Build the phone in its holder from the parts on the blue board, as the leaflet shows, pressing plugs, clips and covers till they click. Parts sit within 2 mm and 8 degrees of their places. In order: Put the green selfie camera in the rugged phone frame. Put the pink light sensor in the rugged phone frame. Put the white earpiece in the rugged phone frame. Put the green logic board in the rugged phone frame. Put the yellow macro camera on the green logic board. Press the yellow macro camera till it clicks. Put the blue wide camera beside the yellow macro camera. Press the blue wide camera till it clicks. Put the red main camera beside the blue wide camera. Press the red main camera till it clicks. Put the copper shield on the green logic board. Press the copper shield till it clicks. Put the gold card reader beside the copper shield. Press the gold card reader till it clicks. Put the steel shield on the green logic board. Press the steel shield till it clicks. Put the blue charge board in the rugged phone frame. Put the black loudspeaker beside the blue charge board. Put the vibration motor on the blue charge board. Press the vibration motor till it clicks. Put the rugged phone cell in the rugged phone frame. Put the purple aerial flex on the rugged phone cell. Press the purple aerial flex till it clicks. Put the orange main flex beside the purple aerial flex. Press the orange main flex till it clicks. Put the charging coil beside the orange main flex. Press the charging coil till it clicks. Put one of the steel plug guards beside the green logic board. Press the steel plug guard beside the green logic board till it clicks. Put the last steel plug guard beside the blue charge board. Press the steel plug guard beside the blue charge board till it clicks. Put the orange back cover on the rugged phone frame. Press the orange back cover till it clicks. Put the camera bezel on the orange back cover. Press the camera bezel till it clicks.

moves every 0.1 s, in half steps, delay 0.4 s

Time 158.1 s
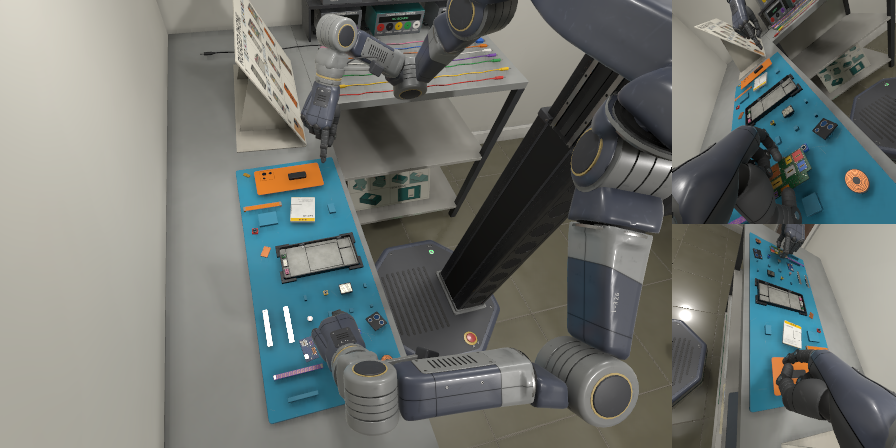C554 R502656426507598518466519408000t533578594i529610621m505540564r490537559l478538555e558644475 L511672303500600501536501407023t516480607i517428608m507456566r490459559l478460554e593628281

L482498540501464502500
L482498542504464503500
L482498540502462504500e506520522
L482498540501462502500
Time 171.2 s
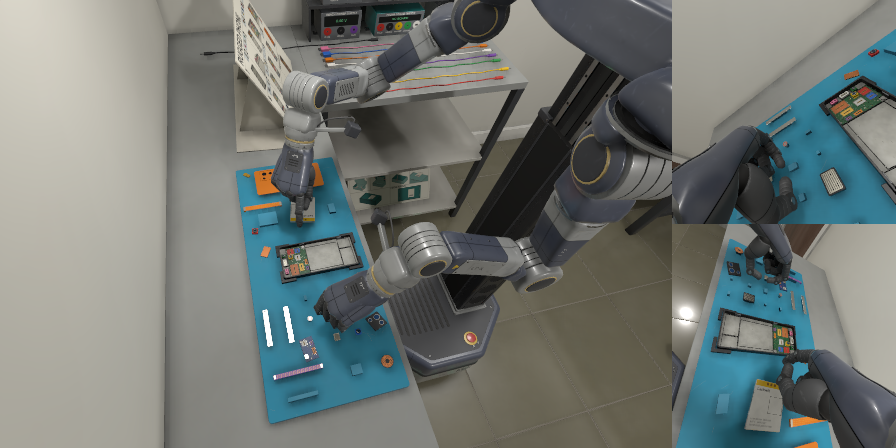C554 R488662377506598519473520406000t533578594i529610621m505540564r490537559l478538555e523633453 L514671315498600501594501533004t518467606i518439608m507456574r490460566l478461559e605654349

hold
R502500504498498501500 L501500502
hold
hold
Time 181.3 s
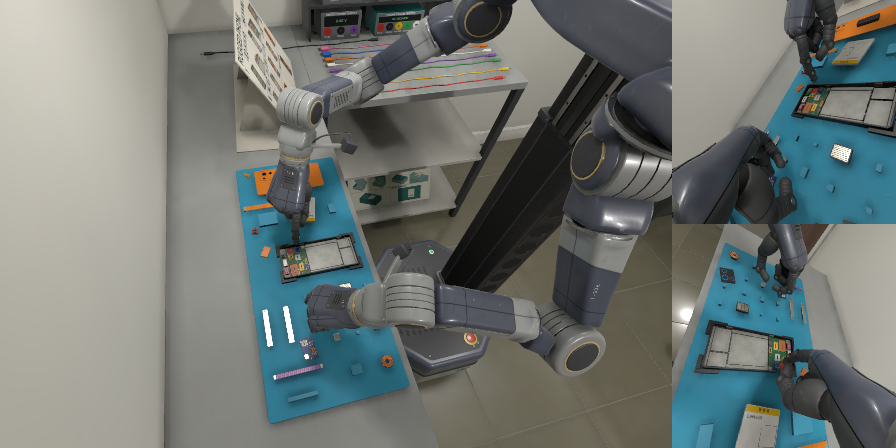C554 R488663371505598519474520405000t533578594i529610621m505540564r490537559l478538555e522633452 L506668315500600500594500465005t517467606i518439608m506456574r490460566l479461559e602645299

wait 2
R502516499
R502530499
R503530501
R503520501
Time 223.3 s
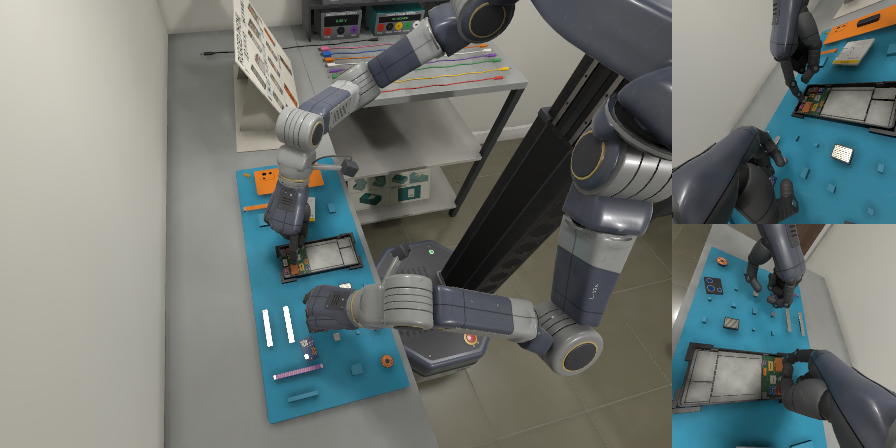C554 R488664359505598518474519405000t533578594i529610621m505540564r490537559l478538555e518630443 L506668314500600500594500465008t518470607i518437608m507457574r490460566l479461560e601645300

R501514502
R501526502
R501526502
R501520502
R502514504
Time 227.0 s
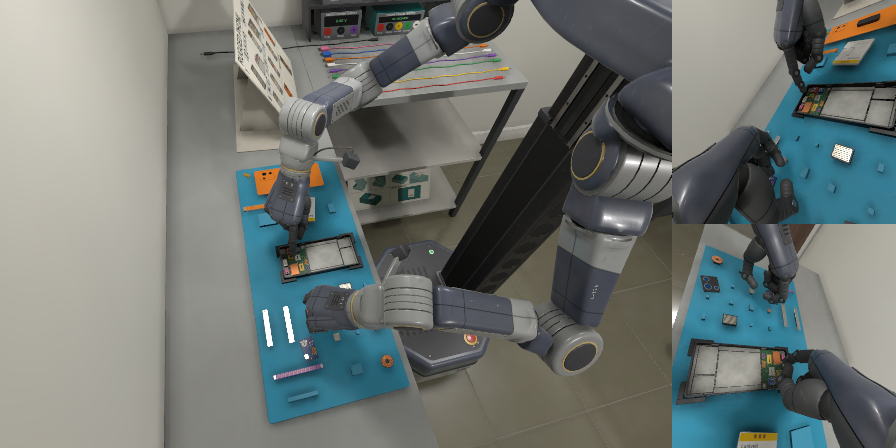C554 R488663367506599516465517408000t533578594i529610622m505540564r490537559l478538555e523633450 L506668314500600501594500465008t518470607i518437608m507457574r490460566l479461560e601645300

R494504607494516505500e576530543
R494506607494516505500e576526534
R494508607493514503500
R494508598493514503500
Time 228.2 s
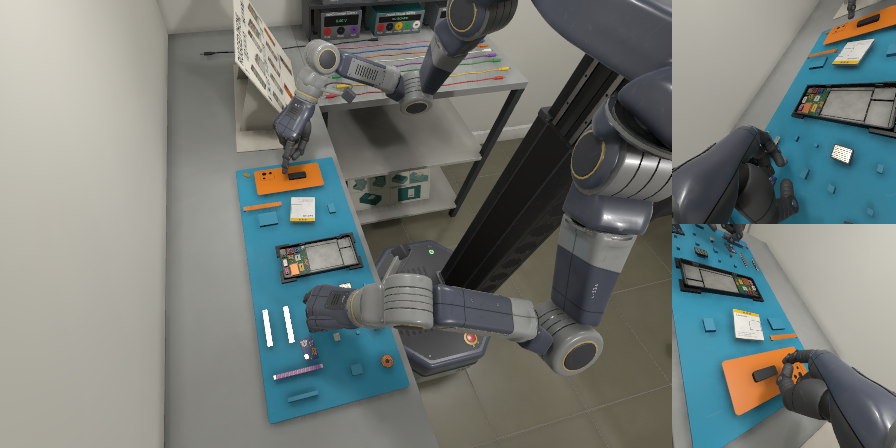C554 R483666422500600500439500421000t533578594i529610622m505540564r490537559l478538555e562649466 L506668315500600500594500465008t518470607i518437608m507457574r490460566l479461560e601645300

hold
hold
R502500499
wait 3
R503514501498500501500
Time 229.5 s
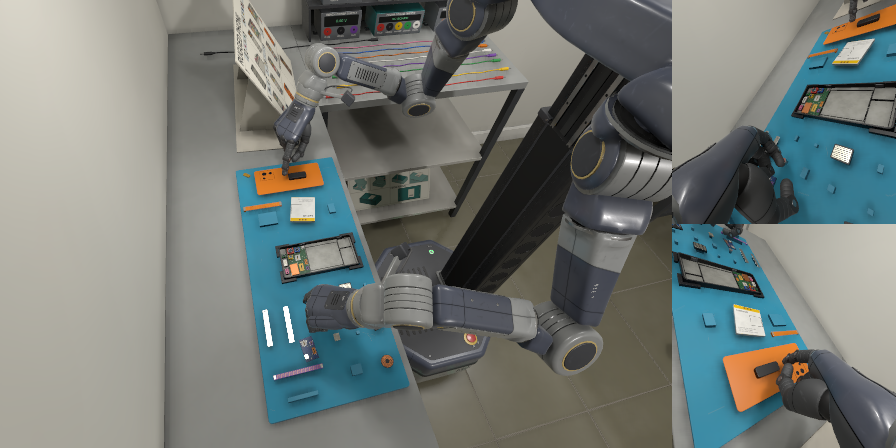C554 R483670422500600500439500421000t533578594i529610622m505540564r490537559l478538555e564650464 L506668315500600500594500465008t518470607i518437608m507457574r490460566l479461560e601645300

R503500501
R507500501
R510498502
R512498503
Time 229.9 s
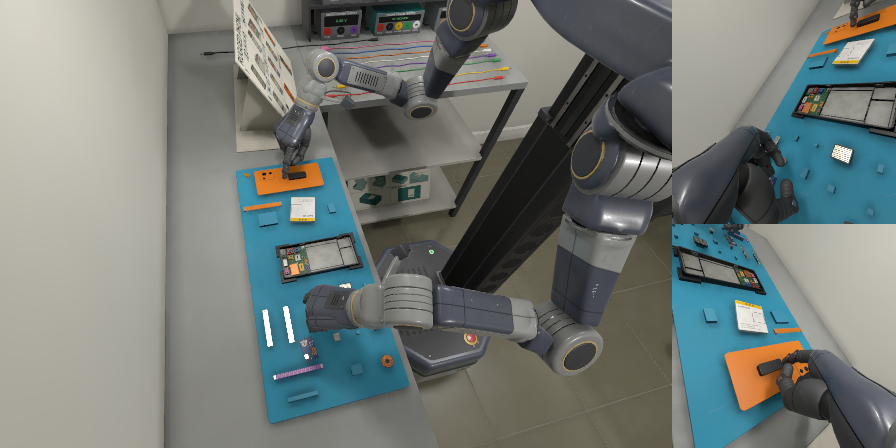C554 R483672422500600500439500421000t533578594i529610622m505540564r490537559l478538555e565651463 L506668315500600500594500465008t518470607i518437608m507457574r490460566l479461560e601645300

R513498505
R515498504
R514500502e512502497
R512500503
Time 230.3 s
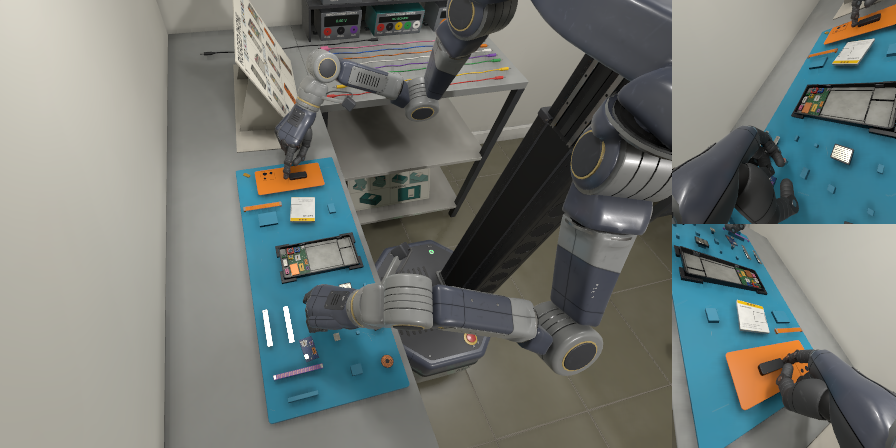C554 R484672422500600500439500421000t533578594i529610622m505540564r490537559l478538555e566651462 L506668315500600500594500465008t518470607i518437608m507457574r490460566l479461560e601645300

R513498505
R513500505
R512500503
hold
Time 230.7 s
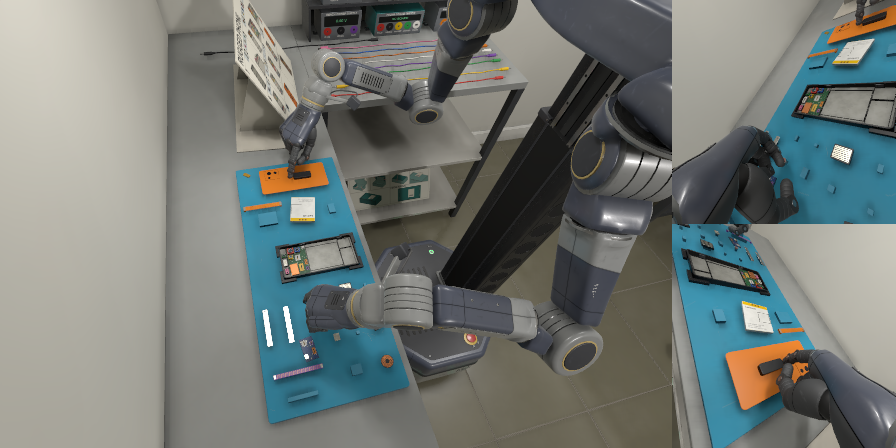C554 R487672423500600500439500421000t533578594i529610622m505540564r490537559l478538555e569652461 L506668315500600500594500465008t518470607i518437608m507457574r490460566l479461560e601645300

R504498500
R503494501
R500488500
R500474500
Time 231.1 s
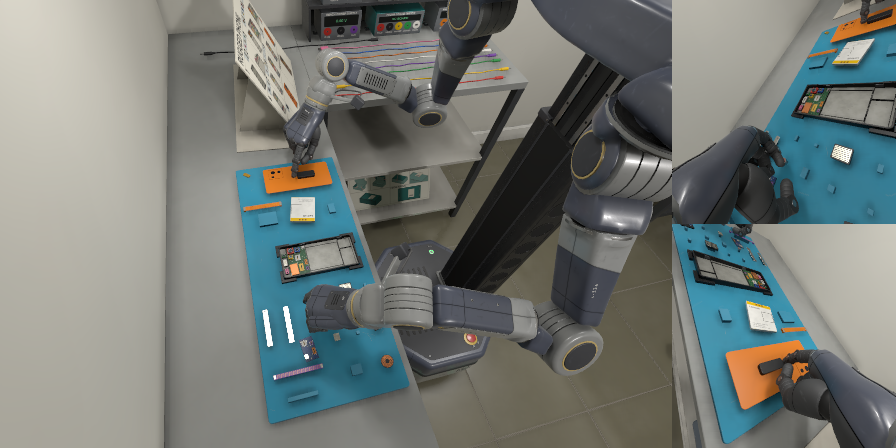C554 R489672424500600500439500421000t533578594i529610622m505540564r490537559l478538555e571653458 L506668315500600500594500465008t518470607i518437608m507457574r490460566l479461560e601645300

R502466499
R503474501
hold
hold
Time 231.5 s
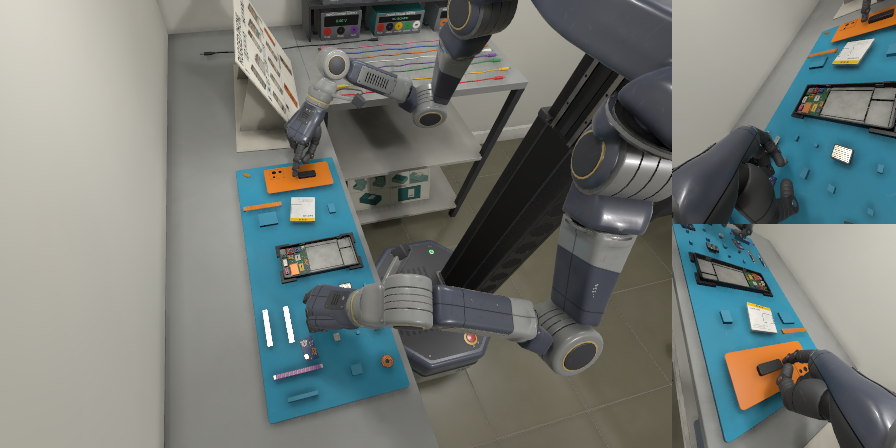C554 R489671424500600500439500421000t533578594i529610622m505540564r490537559l478538555e570653459 L506668315500600500594500465008t518470607i518437608m507457574r490460566l479461560e601645300

hold
hold
R512488516504496498500 L493500517t500502499i499497500
R527472533507494497500 L482500536e479494493
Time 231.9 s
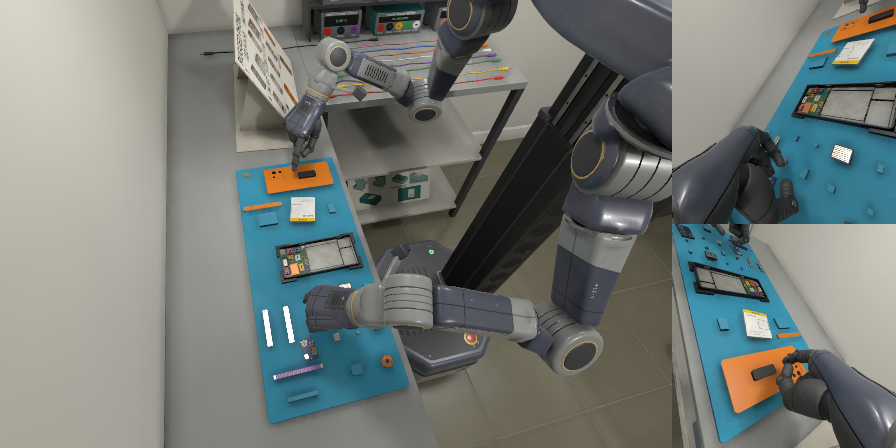C554 R489666424500600500439500421000t533578594i529610622m505540564r490537559l478538555e568651462 L506668315500600500594500465008t518470607i518437608m507457574r490460566l479461560e601645300

R540456550510492493500 L471500554t500502500e464492491
R550446558511490490500 L461502567
R552444562514490491500e487476555 L455502582
R552444562514490491500e492462575 L450502589500502500500
R545454552512492492500e496456575 L449502591
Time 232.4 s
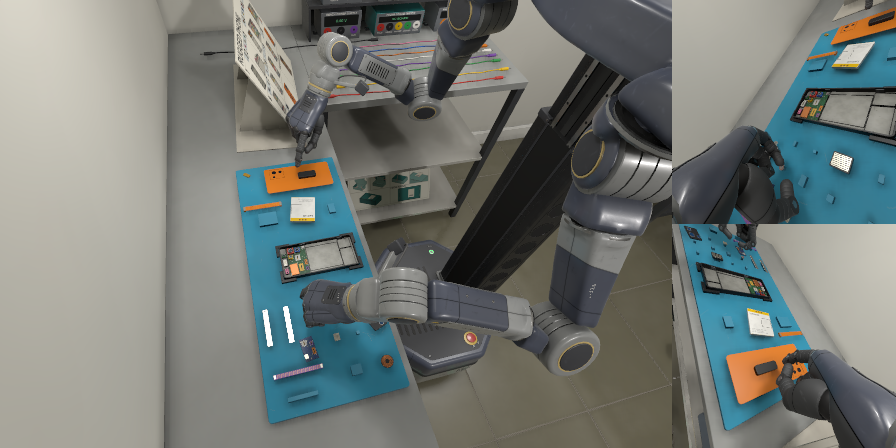C554 R492663427501600503441503419000t533578594i529610622m505540564r490537559l478538555e568651464 L504668318500600501594500465010t518471606i518435608m507457574r490460566l479461560e599645299

R535466536510494493500e499460563 L449502591
R520482519505496496500e498474537 L449502591
R508492507501498497500 L449502591
L449502591
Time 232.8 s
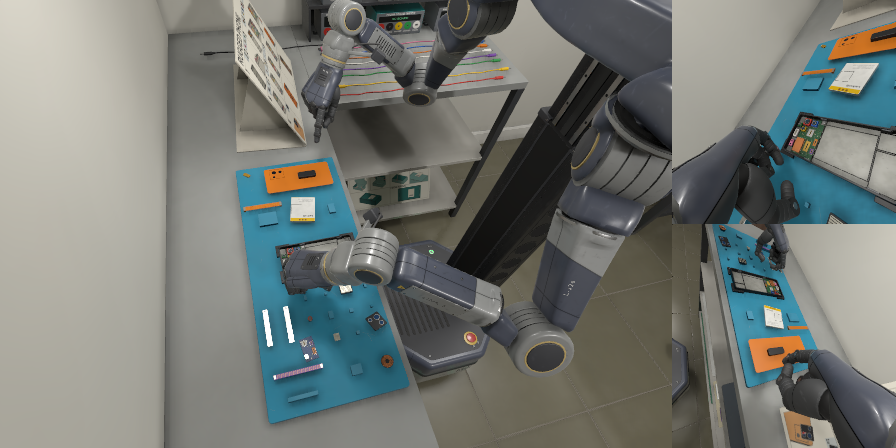C554 R504650442507599513448515416000t533578594i529610622m505540564r490537559l478538555e566643479 L492669337501600500593499464011t518472606i517434608m507457574r490460566l479461560e581642299

L450504589501502502500
R502500499 L450504591e426468545
L448502590e430464552
L448502590499500503500e433464563
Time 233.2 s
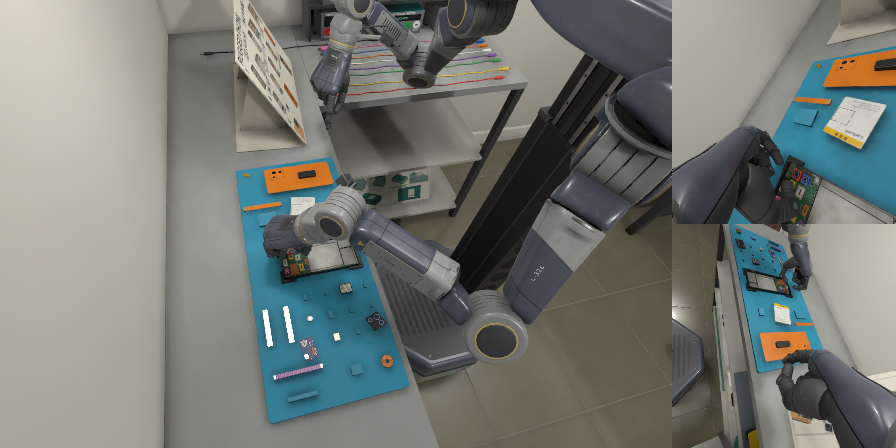C554 R507647446509598517451519415000t533578594i529610622m505540564r490537559l478538555e566640484 L481670358501600500593499464011t518472606i517434608m507457574r490460566l479461560e564637305

L450504589e438462570
L450504589501502502500
L450502589
L452502581
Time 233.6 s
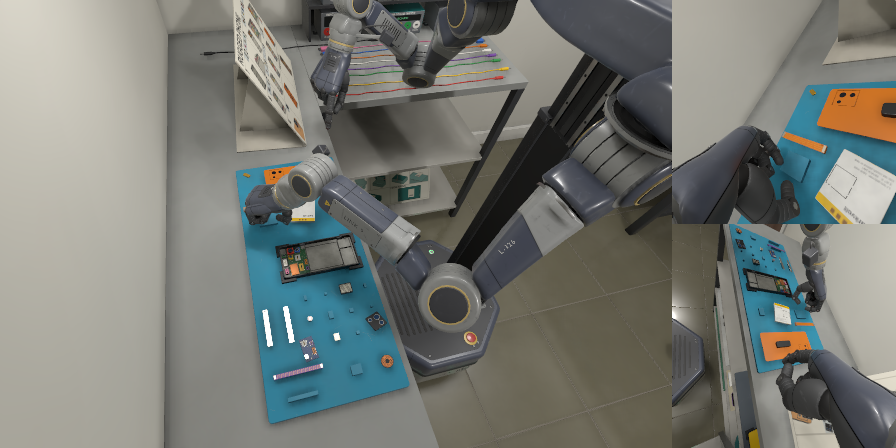C554 R507647446509598517451519415000t533578594i529610622m505540564r490537559l478538555e566640484 L469670378501600500593499463011t518472606i517434608m507457574r490460566l479461560e548629316

L457502572
L468502553
L480502536
L489500514
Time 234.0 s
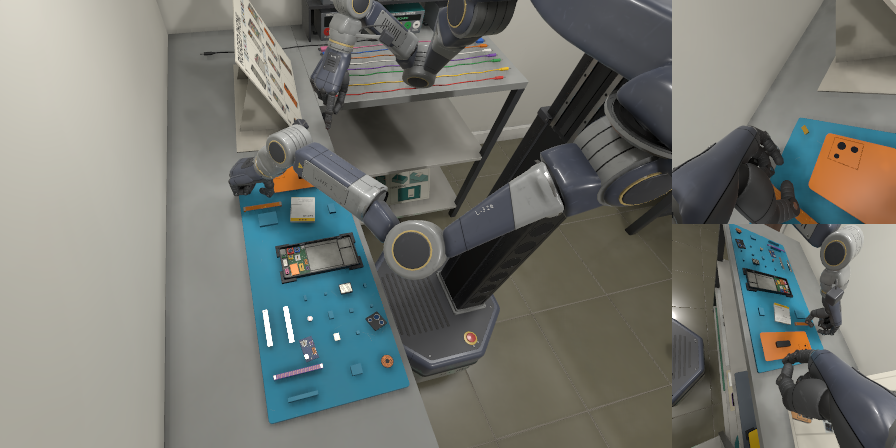C554 R507647446509598517451519415000t533578594i529610622m505540564r490537559l478538555e566640484 L459671395501600500592499462011t518472606i517434608m507457574r490460566l479461560e539623330

L496498502
hold
hold
hold
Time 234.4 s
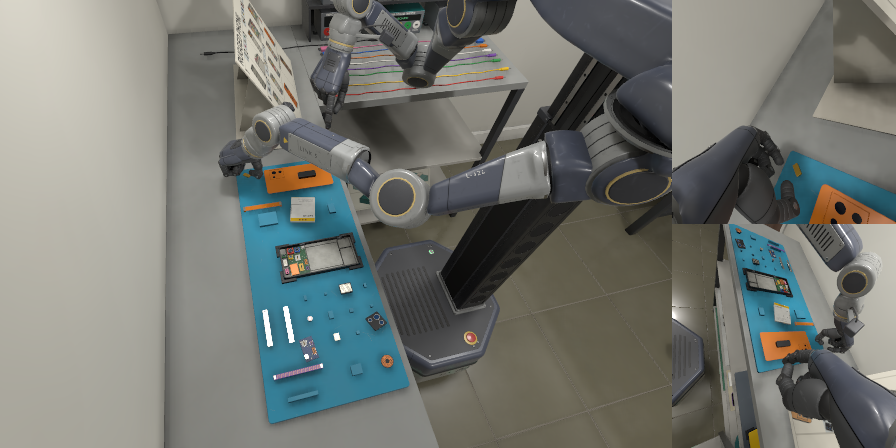C554 R507647446510598516451519415000t533578594i529610622m505540564r490537559l478538555e566640484 L451672409501600500592499462011t518472606i517434608m507457574r490460566l479461560e534614347

hold
hold
L503498496
hold
L503498496
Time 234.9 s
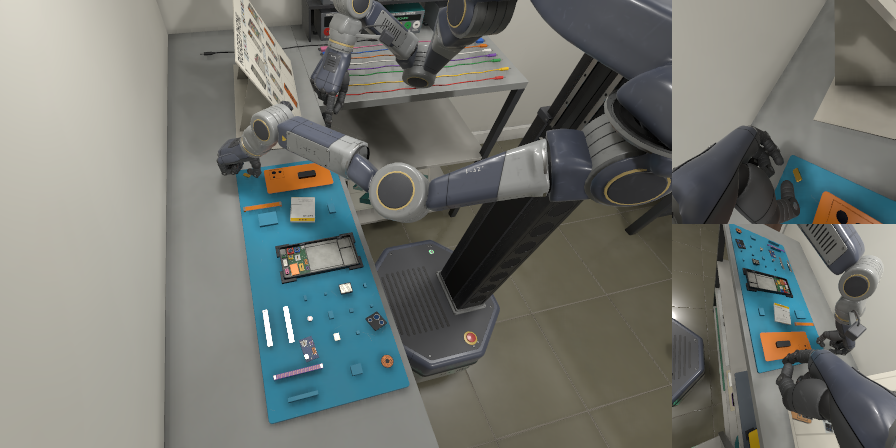C554 R507647446509598516451519415000t533578594i529610622m505540564r490537559l478538555e566640484 L450672409500600500593500462011t518472606i517434608m507457574r490460566l479461560e534614347

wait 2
L505506502500502500500
L504512505
L505516506
L505514506498502501500
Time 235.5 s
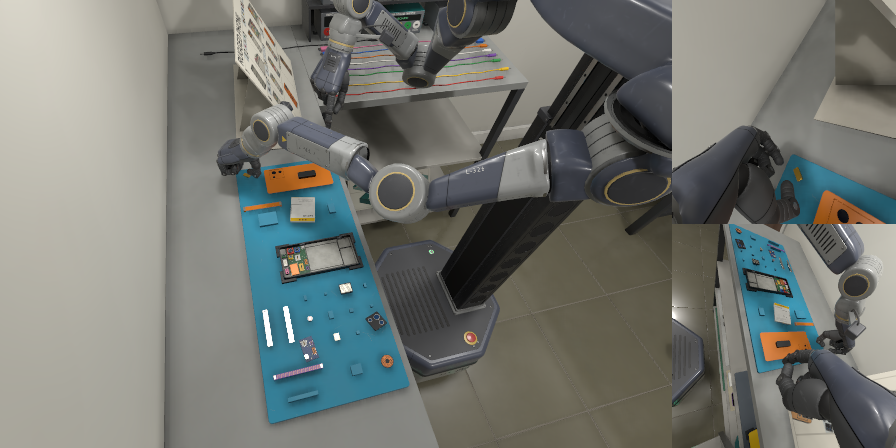C554 R507647446510598516451519415000t533578594i529610622m505540564r490537559l478538555e566640484 L450672408500600500593500462011t518472606i517434608m507457574r490460566l479461560e534614347

L504514505
L503510501
L502508499
L503506496
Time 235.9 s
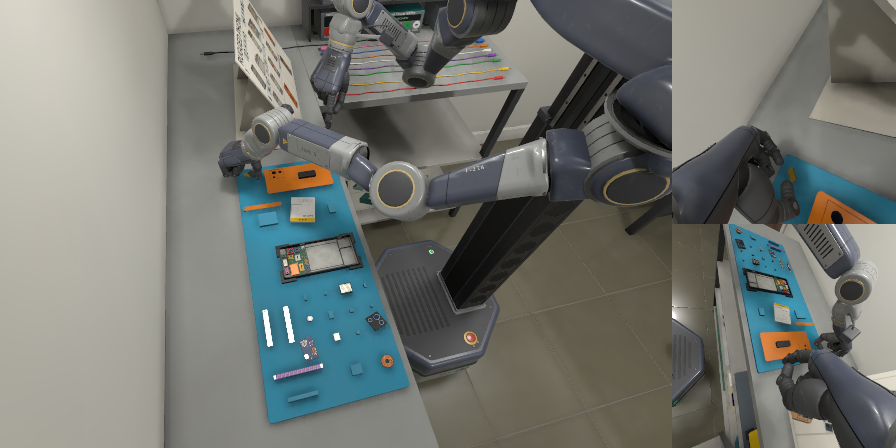C554 R507647446510598516451519415000t533578594i529610622m505540564r490537559l478538555e566640484 L451676410500600500592499461011t518472606i517434608m507457574r490460566l479461560e535615349

hold
hold
Lt500496500i501504500
Lt500495500i501505500
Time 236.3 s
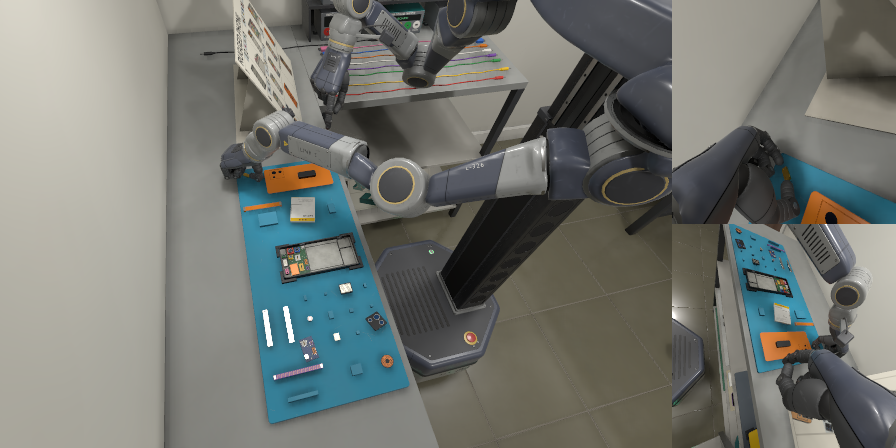C554 R507647446510598516451519415000t533578594i529610622m505540564r490537559l478538555e566640484 L451678410500600499592499460011t518472606i517434608m507457574r490460566l479461560e535615351

hold
Li500505500
Lt499500500i500505500
Lt500501499i500502499r500500499l500500499
Lm500500498r500500497l500500498
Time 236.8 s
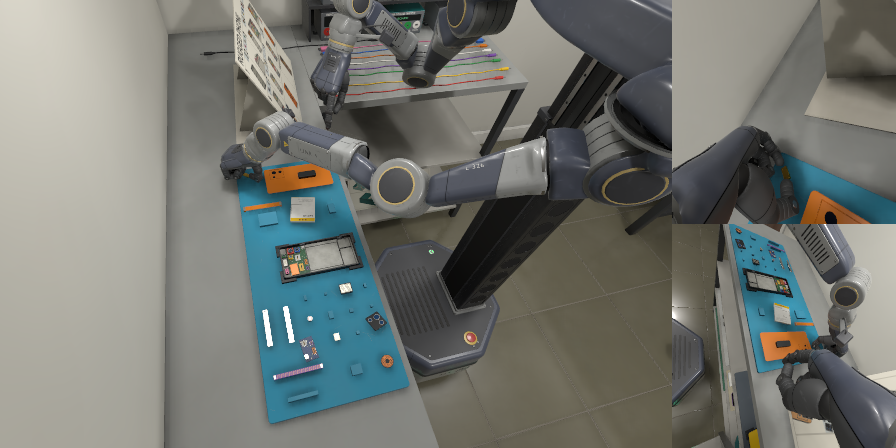C554 R507647446510598516451519415000t533578594i529610622m505540564r490537559l478538555e566640484 L451678410500600499592499460006t518468606i518438608m507457574r490460566l479461560e535615350

Lt501497498i501503498m500500497l500500497
Lm500500497r500500497
L502492499m500500497r500499498l500500498
L502486499t500498499i500503499r500499498
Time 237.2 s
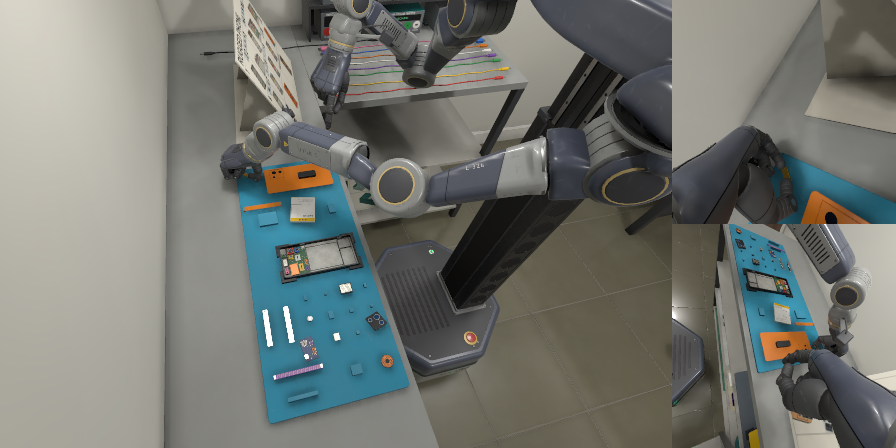C554 R507647446510598516451519415000t533578594i529610622m505540564r490537559l478538555e566640484 L451678410500600499592499460006t517469607i518440608m507457574r490460566l479461559e535615350

L504476498m500500498l500499499
L505472496
L512478483500506500500
L524486466501514497500e501514446
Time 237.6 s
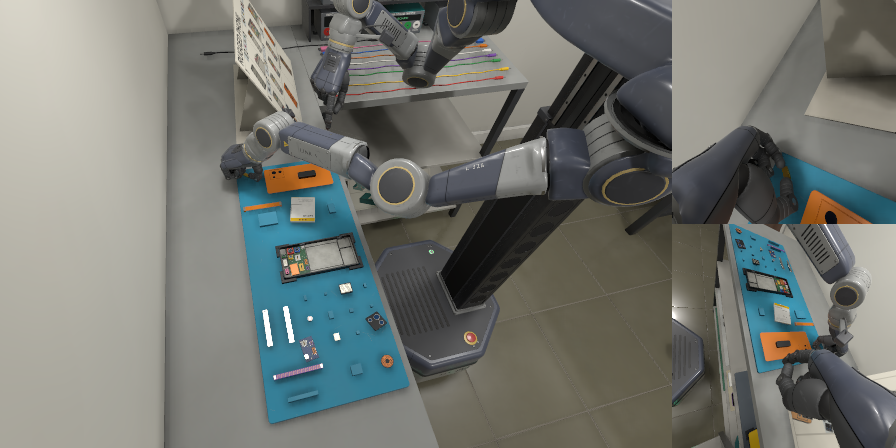C554 R507647446510598516451519415000t533578594i529610622m505540564r490537559l478538555e566640484 L451677410500600499592499460005t518468606i518440608m507457570r490459562l479460556e535615350

L534490446500522496500
L541490429498528496500
L550492416498532496500
L556494409497536495500
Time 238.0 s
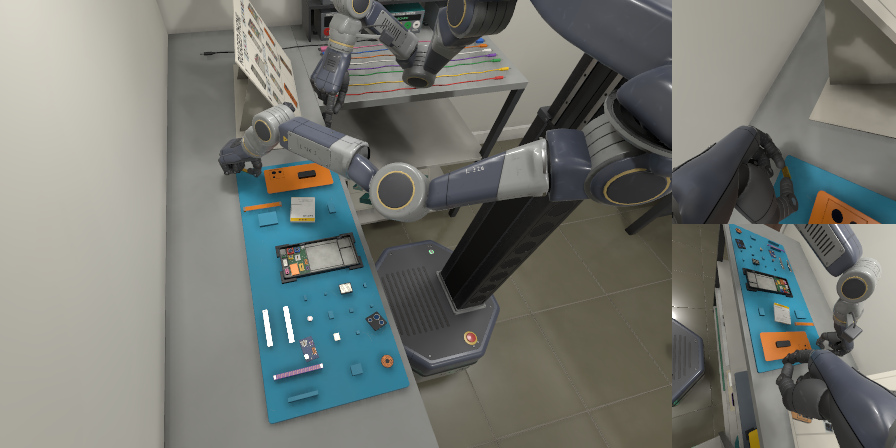C554 R507647446510598516451519415000t533578594i529610622m505540564r490537559l478538555e566640484 L452673408500600499591499458005t518468607i518439608m507457569r490459561l478460555e535616343

L558496408495538494500
L558498408495538494500e536518427
L557500406496538495500e538514431
L558502403496538495500
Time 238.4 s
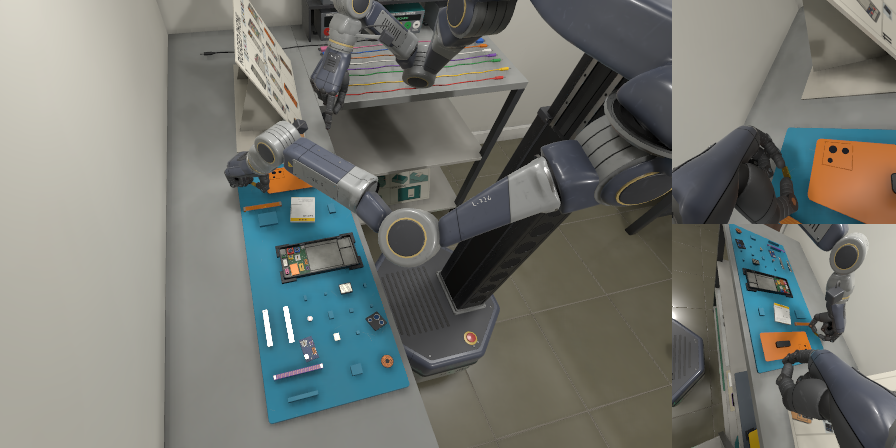C554 R507647446510598516451519415000t533578594i529610622m505540564r490537559l478538555e566640484 L460671395502600498581497442005t518468607i518439608m507457568r490459561l478460555e539622328

L559504405496540495500
L558506408496538495500
L553506412496534495500
L547508422494532496500
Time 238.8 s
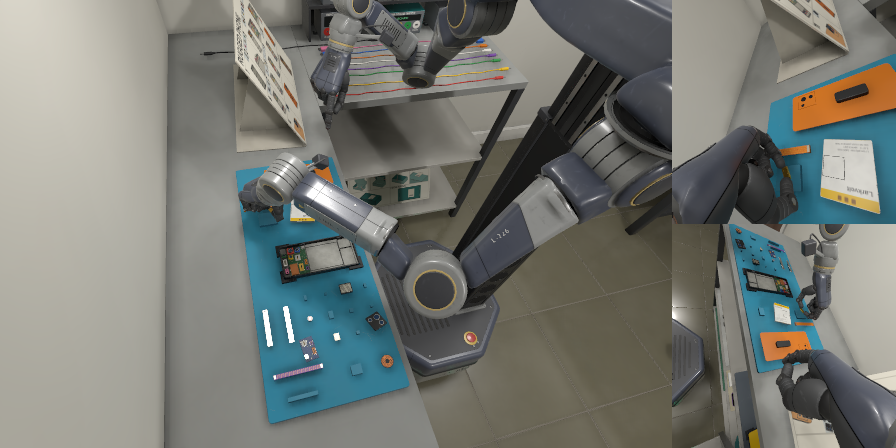C554 R507647446510598516451519415000t533578594i529610622m505540564r490537559l478538555e566640484 L474671372504600493559492420005t518468607i518439608m507457568r490459561l478460555e550628309

L538508440494526496500e520496473
L527508458496518497500e515494480
L513504476
hold
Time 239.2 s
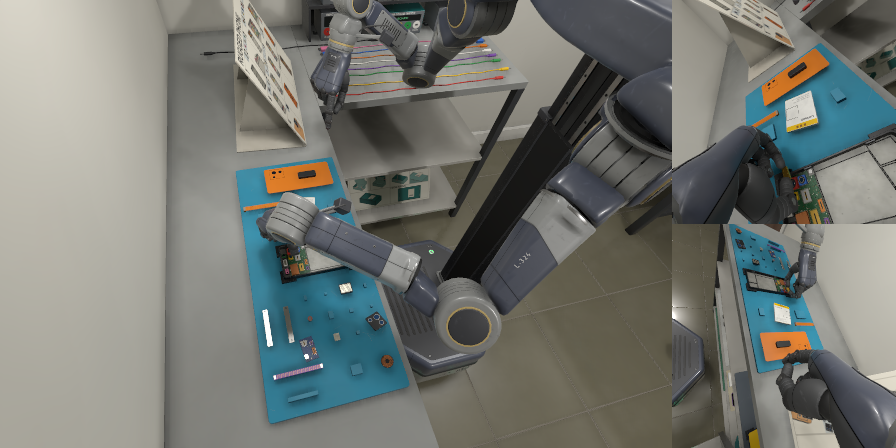C554 R507647446510598516451519415000t533578594i529610622m505540564r490537559l478538555e566640484 L485672353504599489536488407005t518468607i518439608m507457568r490459561l478460555e559631300

L502500499
hold
hold
hold
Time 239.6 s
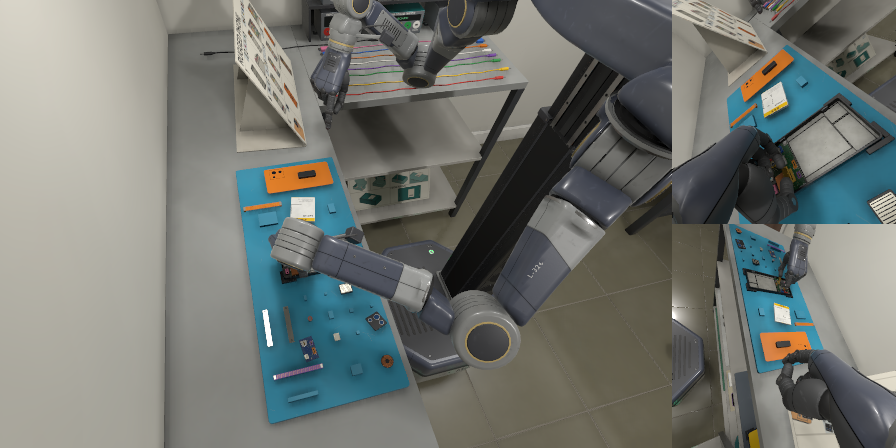C554 R507647445509598516451519415000t533578594i529610622m505540564r490537559l478538555e566640484 L490674345503599486525486404005t518468607i518439608m507457568r490459561l478460555e562630297

L502502499502500499500
L500506500
L500508500502500499500
L500508500502500499500
L500506500502500499500
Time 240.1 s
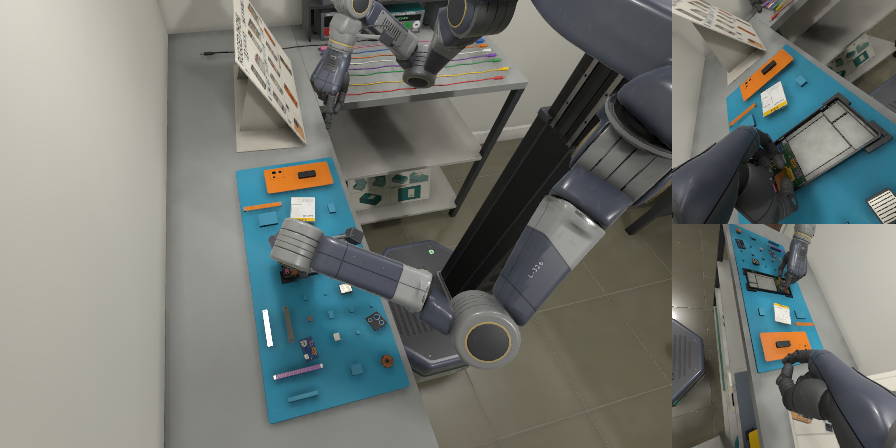C554 R507647445510598516451519415000t533578594i529610622m505540564r490537559l478538555e566640484 L490674345504599486525486404005t518468607i518439608m507457568r490459561l478460555e561630298

L500506500
hold
hold
hold
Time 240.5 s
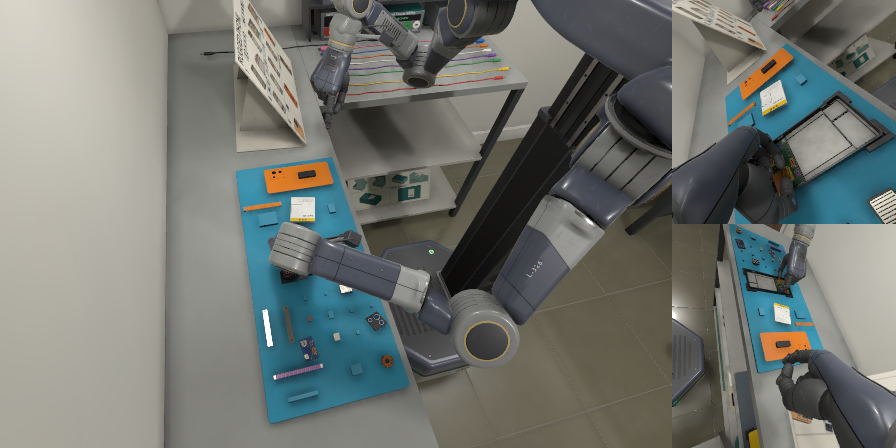C554 R507647446509598516451519415000t533578594i529610622m505540564r490537559l478538555e566640484 L490675345505599488525487404005t518468607i518439608m507457568r490459561l478460555e561631298

hold
hold
L503500501
hold
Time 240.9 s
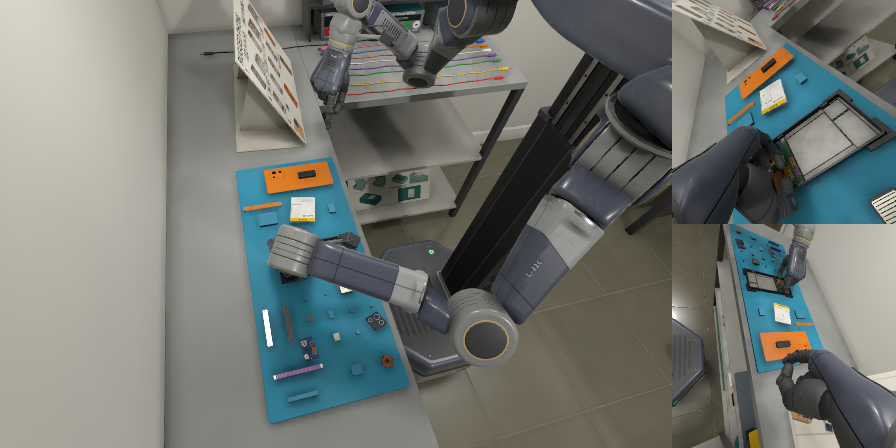C554 R507647446509598516451519415000t533578594i529610622m505540564r490537559l478538555e566640484 L489676345505599488525487404005t518468606i518440608m507457568r490459561l478460555e561631298

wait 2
Lt499499499i500502499
Lt500500499i500501500
Lt500502500i500498500
Lt500503500i499497500
hold
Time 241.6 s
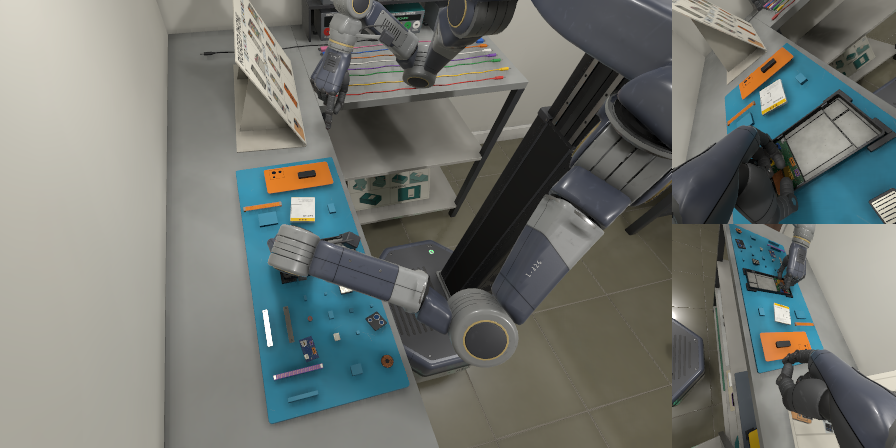C554 R507647445509598516451519415000t533578594i529610622m505540564r490537559l478538555e566640484 L489676345505599488525487404005t518468606i518440608m507457568r490459561l478460555e561631298

Li500498500
L503496501i499498501
L503492501i499497501
L502484499t500500501
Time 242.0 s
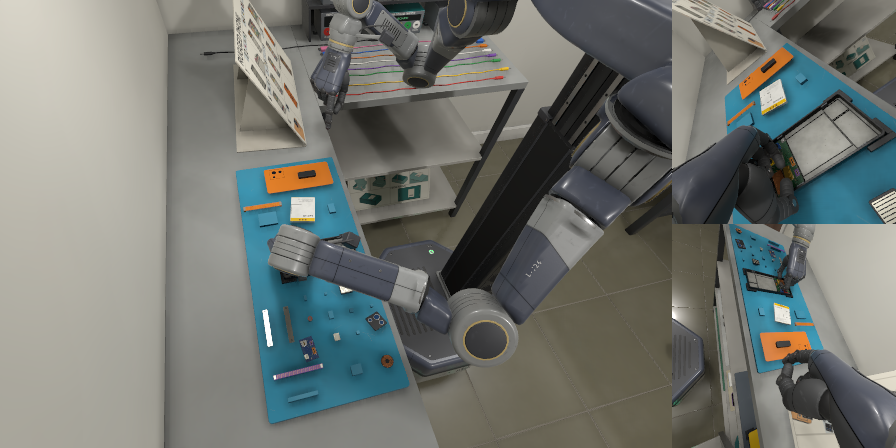C554 R507647445509598516451519415000t533578594i529610622m505540564r490537559l478538555e566640484 L489676345505599488525487404006t518469606i518439607m507457568r490459561l478460555e561631298

L502478499i500498500
L503480496502496499500t500499500m500500503r500500502l500500502
L505486491502490499500i500500499m500500504
L509492482501482502500i500501500m500500504
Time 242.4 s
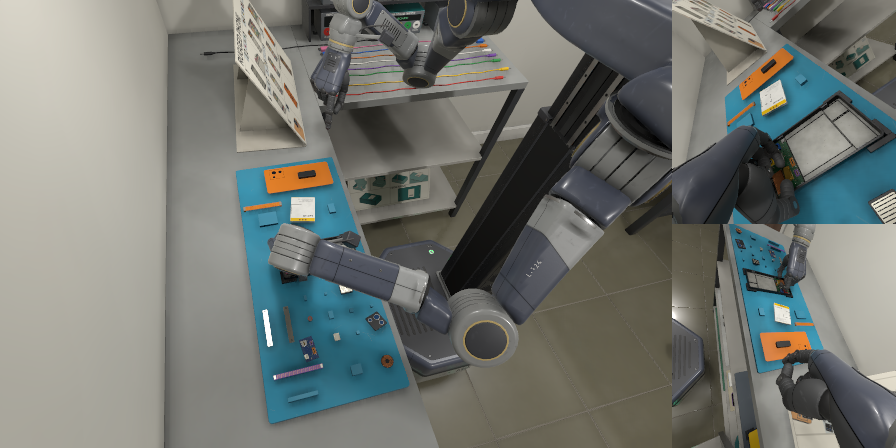C554 R507647445510598516451519415000t533578594i529610622m505540564r490537559l478538555e566640484 L489676345505599488525487404009t518471606i518437608m507457568r490459561l478460555e561631298

L513494476501476502500m500500503r500500502l500500501
L516496472503470501500l500500501
L517496470503466501500r500500502
L518496469503464501500l500501501
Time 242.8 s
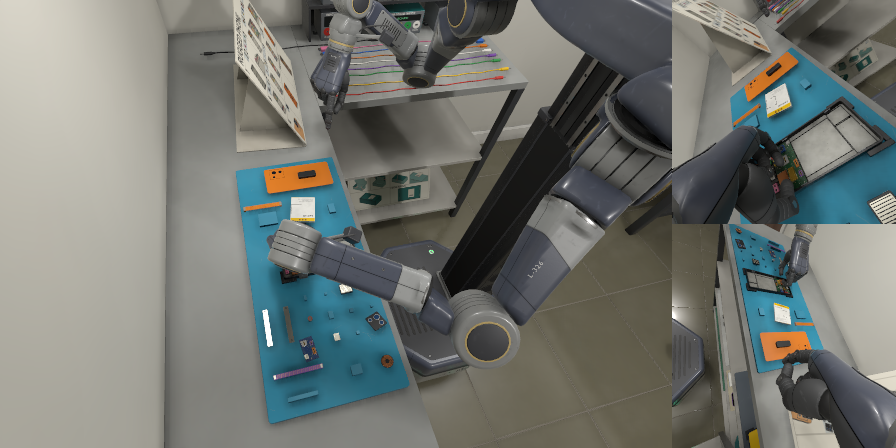C554 R507647446510598516451519415000t533578594i529610622m505540564r490537559l478538555e566640484 L490672344506599489530488405009t518470607i518436608m507457572r490459563l478460557e563631297

L519496466501462502500r500501501e547520495
R500500491e495496507 L519496466501462502500
R496504473500498500500e489488514 L517496467502464504500l501501501
R493508452500494500500e478476524 L517498467502464504500
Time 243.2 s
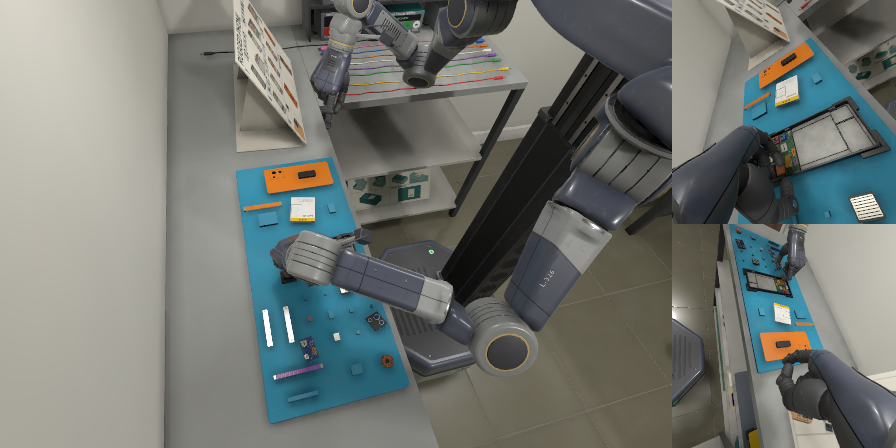C554 R507647445509598516451519415000t533578594i529610622m505540564r490537559l478538555e566640484 L493671339507599492548490413008t518470606i518436608m507457574r490459565l478460558e570635296

R489512432500494500500e464474522 L519500466501464502500
R488516415500494500500e447486501 L520500468501464502500
R484518403498492501500 L520498468501464502500
R481518396498490501500 L517500467501464502500
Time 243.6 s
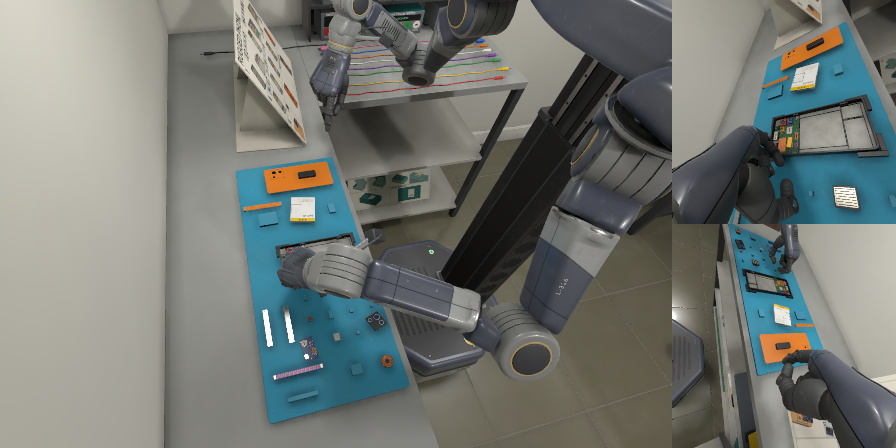C554 R506647442510598517451519415000t533578594i529610622m505540564r490537559l478538555e564637487 L497670331506600496573492432008t518470606i518436608m507457574r490460566l479461559e583641297

R483518395501490502500 L517500467501464502500
R483520395501490502500 L520500468499462503500
R484520397498490501500 L520500468499462503500
R482518398498492501500 L520500468499464503500
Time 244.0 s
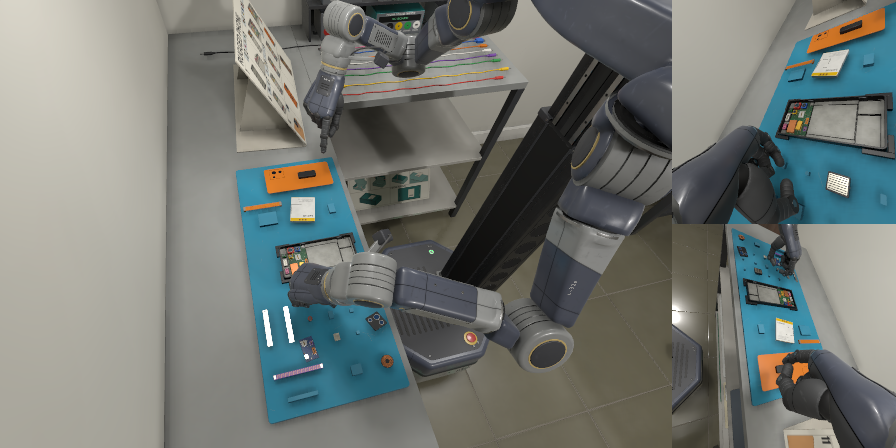C554 R503651423509598517457519412000t533578594i529610622m505540564r490537559l478538555e550635484 L501670324506600499589494455008t518470606i518436608m507457574r490460566l479461560e592646302

R481518396499492503500 L520502468499464503500
R481518396499490503500 L518504469499464503500
R481518396498490501500 L518502469499464503500
R481518400498492501500 L519502471499466503500
